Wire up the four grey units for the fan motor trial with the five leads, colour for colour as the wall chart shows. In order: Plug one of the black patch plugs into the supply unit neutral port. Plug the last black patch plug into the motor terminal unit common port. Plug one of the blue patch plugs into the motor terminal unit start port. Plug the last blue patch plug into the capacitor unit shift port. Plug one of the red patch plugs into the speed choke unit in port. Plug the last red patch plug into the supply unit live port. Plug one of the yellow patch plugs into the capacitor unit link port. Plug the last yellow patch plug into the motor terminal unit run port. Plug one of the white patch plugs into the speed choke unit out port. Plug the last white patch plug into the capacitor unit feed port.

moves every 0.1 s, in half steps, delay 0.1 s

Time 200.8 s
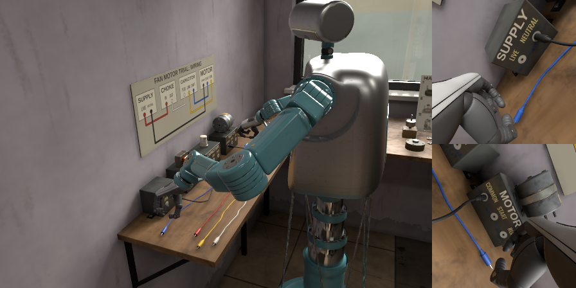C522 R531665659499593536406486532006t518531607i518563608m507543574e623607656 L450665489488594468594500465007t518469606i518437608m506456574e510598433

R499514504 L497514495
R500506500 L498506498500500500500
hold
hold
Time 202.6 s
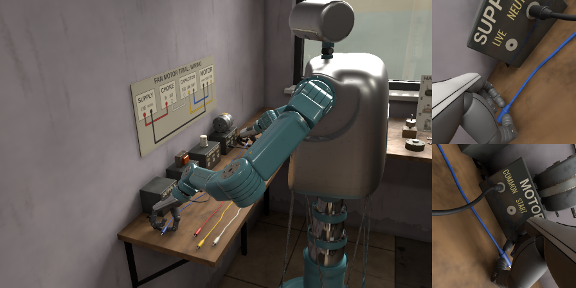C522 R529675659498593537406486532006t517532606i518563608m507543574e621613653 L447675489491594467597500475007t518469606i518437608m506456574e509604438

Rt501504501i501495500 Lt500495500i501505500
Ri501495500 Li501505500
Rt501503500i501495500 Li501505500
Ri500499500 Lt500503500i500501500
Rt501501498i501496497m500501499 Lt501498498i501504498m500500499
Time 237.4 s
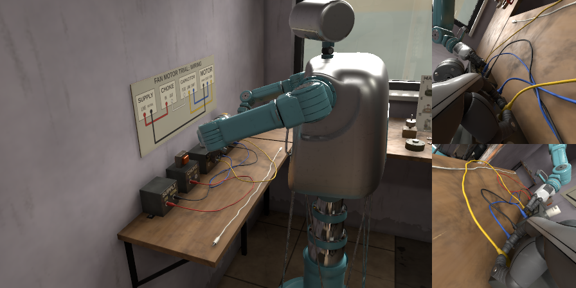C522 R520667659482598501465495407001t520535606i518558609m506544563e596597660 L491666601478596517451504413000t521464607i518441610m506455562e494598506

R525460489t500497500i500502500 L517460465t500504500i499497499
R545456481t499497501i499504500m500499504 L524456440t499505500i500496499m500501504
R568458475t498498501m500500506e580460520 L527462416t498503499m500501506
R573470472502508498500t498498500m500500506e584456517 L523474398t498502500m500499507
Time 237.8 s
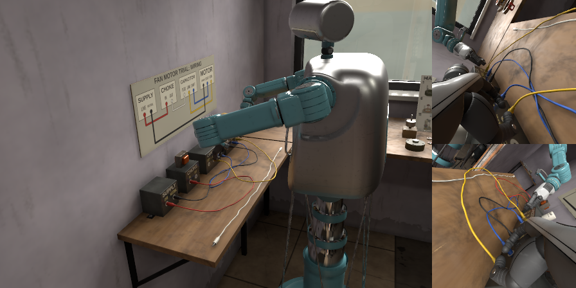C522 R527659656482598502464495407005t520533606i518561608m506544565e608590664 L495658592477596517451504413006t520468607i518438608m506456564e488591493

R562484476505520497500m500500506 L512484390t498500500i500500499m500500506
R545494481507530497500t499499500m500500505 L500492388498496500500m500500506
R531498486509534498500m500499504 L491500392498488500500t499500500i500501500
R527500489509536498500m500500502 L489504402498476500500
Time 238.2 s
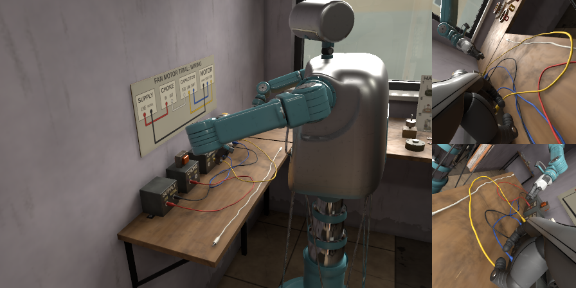C522 R539656652484598509450500414007t518531606i518563608m506544572e623583665 L496655569477596517453504412007t518469607i518437607m506456572e488588470

R524502491509536498500m500500502 L489504414498466500500
R524502491509536498500 L489504422498462500500m500500501
R525502489507536497500 L490504427498462502500
R525502489507536497500 L490504427498460502500e532504435
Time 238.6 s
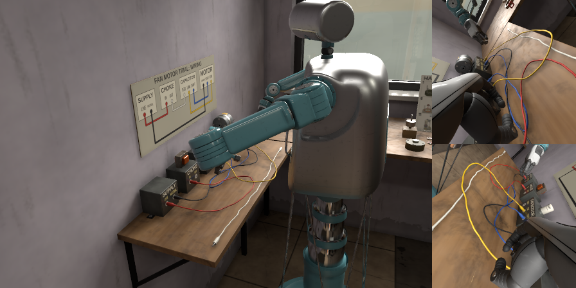C522 R544656650490598519429507430007t518531606i518563608m506543574e630579664 L494656551473596510475503403007t518469606i518437608m506456574e494591453

R524504491507536497500 L488504426498460502500
R524504491505536497500 L488504426498460502500
R522504492504538499500 L488504426498460502500
R524504491506538499500 L488504426498460500500
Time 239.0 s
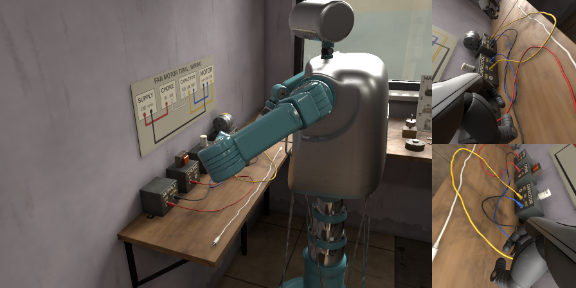C522 R549657648498597525414511450007t518531606i518563608m506543574e634577663 L491656535471596500504501400007t518469606i518437608m506456574e501591440

R524504493506536501500 L488504426498462502500
R524506493504536501500 L488504426498462502500
R522508492504536501500 L488504428498460502500
R522508492504536503500 L488504428498460502500
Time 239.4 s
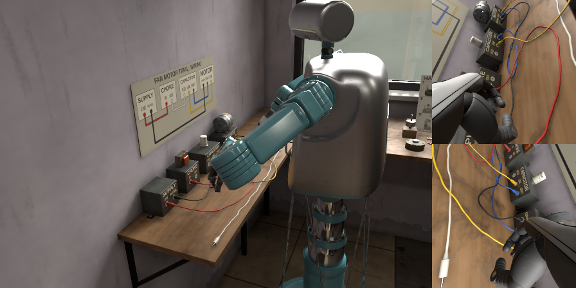C522 R555658647504596528404512475007t518531606i518563608m506543574e636576662 L489657519471595491532500405007t518469606i518437608m506456574e509588430

R522510492504536503500 L488504426498460502500
R524510493503536505500 L491506425498460502500
R522510492505534505500 L490508427498460502500
R522512492505534505500 L494512427498462502500
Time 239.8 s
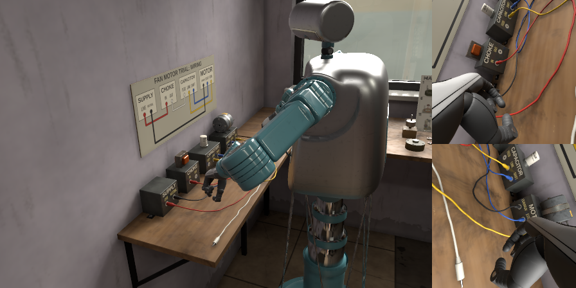C522 R560660645509595529400509501007t518531606i518563608m506543574e636578662 L486658503474595481558500418007t518469606i518437608m506456574e515584423

R520514492505534505500 L499514426498462502500
R520516492505534505500 L505520427498460502500
R520516494505534507500 L508522428498460502500
R520516494505530507500 L510526433498462502500
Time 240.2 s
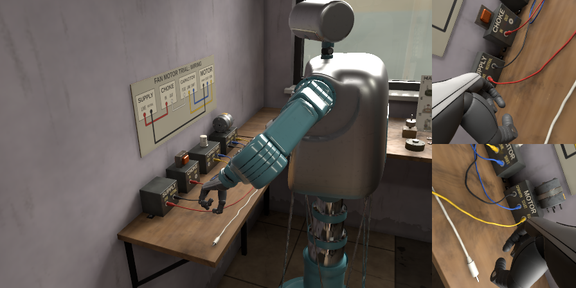C522 R564663643513595530403505525007t518531606i518563608m506543574e634583662 L487662488480594474578500438007t518469606i518437608m506456574e520581420

R518516493505526505500 L511528435498466500500
R516518493505520503500 L513526447498476500500
R515520495504512503500 L512518462498486500500
R513516497 L507510477
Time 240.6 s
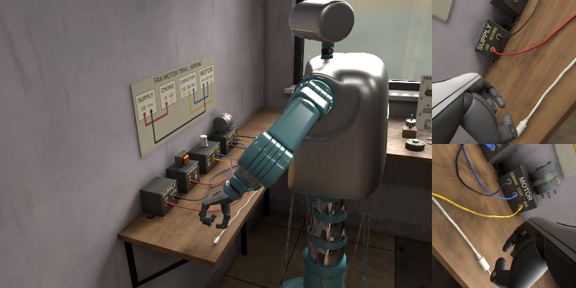C522 R568666642514594531409500542007t518531606i518563608m506543574e632588662 L489667475486594469590499456007t518469606i518437608m506456574e522580418

R507508497 L504504491500498500500
L500502498
hold
hold
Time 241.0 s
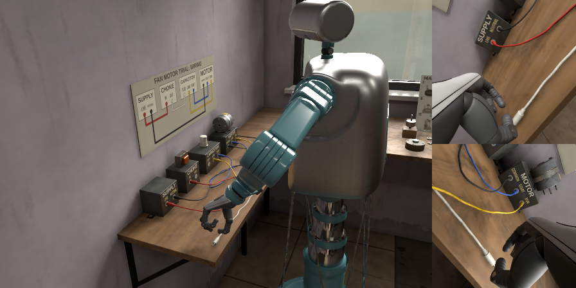C522 R569668642514594531409500542007t518531606i518563608m506543574e632588662 L490668473486594469591499458007t518469606i518437608m506456574e522579418

R498508498500502498500 L504508501
R499516494e485512501 L504518499500498500500
R500528492500504500500 L505530497
R499534494500504500500 L503534496500498502500
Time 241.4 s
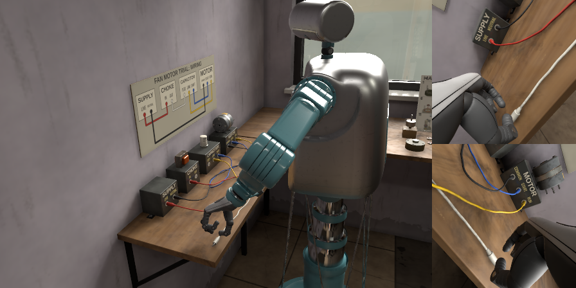C522 R569671641515594531410500544007t518531606i518563608m506543574e630591661 L490671473486594469591499458007t518469606i518437608m506456574e522581418

R499532496 L504530499
R500522498 L502520498
L500510500
R500502500
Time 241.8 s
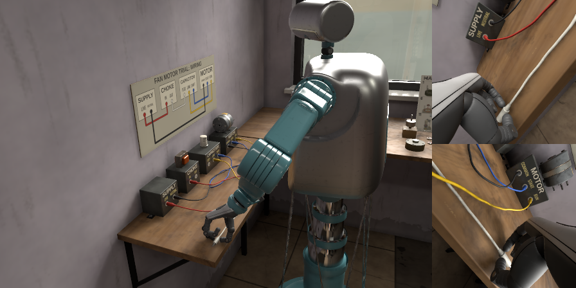C522 R569676640516594531411500545007t518531606i518563608m506543574e628594661 L491676472486594468591500459006t518469606i518438608m506456574e521585420

R500502500 L500502500
hold
Li500499500
Rt500505500i501495500 Lt500495500i501505500
hold
Ri501495500
Rt500501500i501495500 Lt500501500
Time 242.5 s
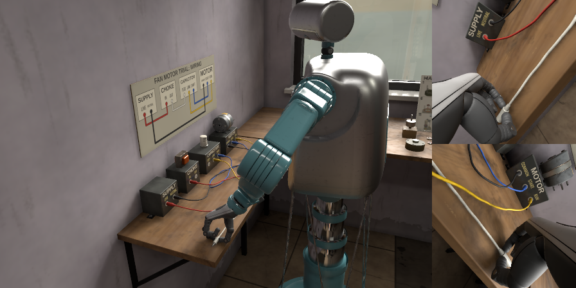C522 R569676640516594531411500545001t518535606i519559608m506544574e628594661 L490676472486594469591500459001t518465607i519441608m506456574e521585420

Rt500501498i500496498m500500499 Lt500498498i500503498m500500499
Rt501506496i501492496m500500497 Lt501493496i501508496m500500497
Rt502511493i502490493 Lt502489493i502511494
Rt501507496i501494496m500500497 Lt501491495i502508495m500500497
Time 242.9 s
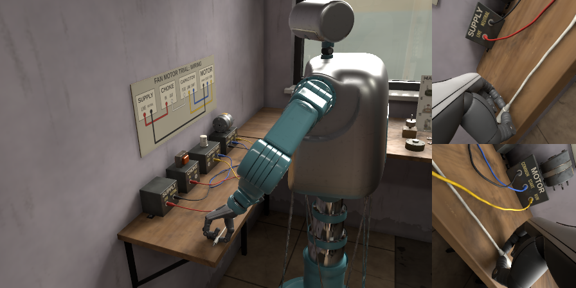C522 R569676640516594531411500545000t518535606i519557607m507544572e628594661 L491676472486594469591500459000t518465606i519443607m506456572e521585420

R496496499t500503498i500497498m500500497 L499496504t500492496i501508496m500500497
R488488498500496500500m500500497 L500488510500504500500t500491496i501510496m500500497
R478478496500488498500m500500497 L498476518500512500500i501509496m500500497
R473470492498478498500t500505498i501495498m500500497 L497468524498520498500t500496498i501505498m500500497
